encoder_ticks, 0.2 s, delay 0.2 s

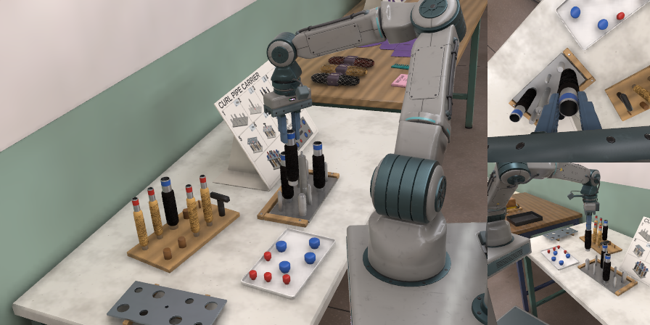R joints -66 -54 -96 108 -57 75 44, 297 -403 247, 1 0 -100, 84 55 1, 24. Torso joints 572. Base. Camera 194 993 906, 14 -88 -46, -99 -11 -10
1298,1429,960,3278,1403,2900,2553,24,572,0,0,2048

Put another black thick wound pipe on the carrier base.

1318,1409,932,3294,1373,2876,2538,20,572,0,0,2048
